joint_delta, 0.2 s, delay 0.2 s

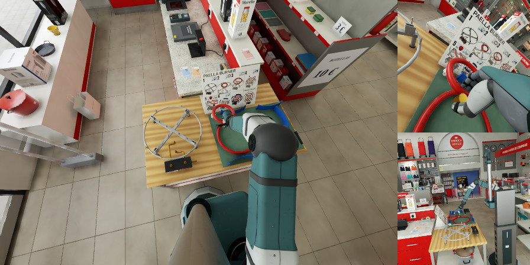R joints -74 58 92 -7 2, 213 610 126, -2 0 -100, 29 96 -1, 38, tips 16 21 124, 21 73 125, 4 76 125. Torso joints 843. Base. Head 77 66. Camera -47 232 921, 9 40 -91, 98 -22 0

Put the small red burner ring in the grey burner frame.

R426460561477500485t503535487i499475492m501486495 B500500500
